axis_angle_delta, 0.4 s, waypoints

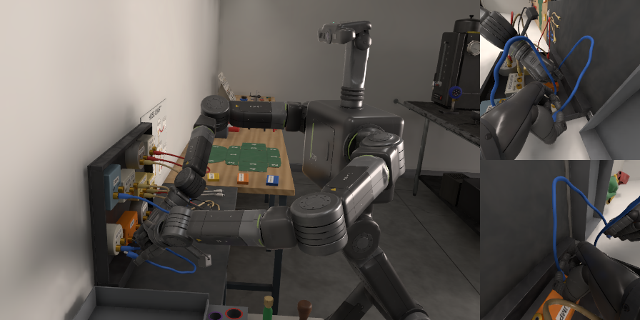R 581 -35 902, 63 -41 -66, 24 91 -34, 0, tips 19 37 106, 19 55 108, 7 45 62, -10 43 56, -22 41 51. L 599 132 946, 69 -18 -70, 26 97 0, 0, tips 17 -37 106, 19 -55 108, 7 -45 63, -10 -43 56, -22 -42 51. Base. Camera 586 1119 1513, -23 -93 -29, -97 22 4

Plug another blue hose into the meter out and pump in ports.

right position: 0.8 -0.5 0.2; rotation: -0.52 -0.86 -0.01 0.7; thumb: 0.1 1.6 -0.9; index: 0.2 -1.5 -0.9; middle: 0.0 0.0 0.0; ring: 0.0 0.0 0.0; little: 0.0 0.0 0.1
left position: 0.0 0.0 0.0; gripper: 0.1; thumb: 0.1 -0.7 -0.4; index: 0.1 0.8 -0.4; middle: 0.0 0.0 0.0; ring: 0.0 0.0 -0.1; little: 0.1 0.1 0.1
base: 0.0 0.0 0.0
